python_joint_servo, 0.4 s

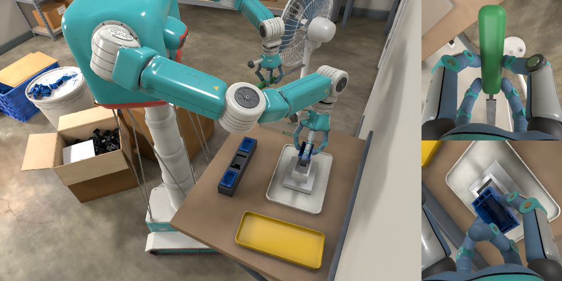R joints 62 29 -59 57 60 -105 -32, 519 -277 134, -22 -32 -92, 33 86 -38, 71, tips 0 -102 103, 23 0 125, 0 -17 79, -22 0 125. L joints 62 30 -70 89 -112 84 -126, 448 100 124, 0 -1 -100, -96 26 -1, 33, tips 0 23 122, 24 0 122, 0 -24 122, -23 0 122. Torso joints 613. Base. Camera 308 -868 813, -9 69 -72, 99 3 -10
right.servo_j([1.083, 0.507, -1.030, 0.998, 1.054, -1.830, -0.562])
right.gripper.move(0.071)
right.move_thumb(0.000, -0.102, 0.103)
right.move_index(0.023, 0.000, 0.125)
right.move_middle(0.000, -0.017, 0.079)
right.move_ring(-0.022, 0.000, 0.125)
left.servo_j([1.087, 0.520, -1.226, 1.547, -1.950, 1.473, -2.205])
left.gripper.move(0.033)
left.move_thumb(0.000, 0.023, 0.122)
left.move_index(0.024, 0.000, 0.122)
left.move_middle(0.000, -0.024, 0.122)
left.move_ring(-0.023, 0.000, 0.122)
torso.move(0.613)
base.move(0.000, 0.000, 0.000)

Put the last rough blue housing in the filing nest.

right.servo_j([1.009, 0.559, -0.975, 0.969, 1.113, -1.751, -0.679])
right.gripper.move(0.072)
right.move_thumb(0.000, -0.102, 0.102)
right.move_index(0.010, 0.000, 0.121)
right.move_middle(0.000, -0.017, 0.080)
right.move_ring(-0.009, 0.000, 0.121)
left.gripper.move(0.018)
left.move_thumb(0.001, -0.001, 0.109)
left.move_index(-0.013, -0.003, 0.095)
left.move_middle(0.004, 0.013, 0.095)
left.move_ring(0.012, -0.003, 0.098)
